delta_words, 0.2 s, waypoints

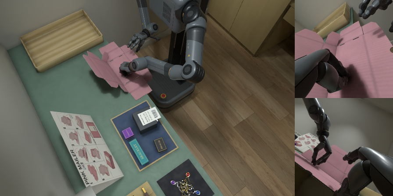R -105 1239 1001, -56 52 -65, -34 -86 -39, 96, tips 17 -13 122, 29 105 124, 6 107 125, -13 40 66. L -141 1261 818, -1 100 0, 86 1 -51, 0, tips 14 -42 121, 24 -52 125, 6 -52 125, -13 -51 120. Base. Camera 2063, -1 90 45, 100 1 0

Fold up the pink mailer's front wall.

R tipaway 0 close 1t500500500i500501500m500500500r500499500 L down 16 tipaway 0t500501501i500499500m500501500r500501500 B500500500
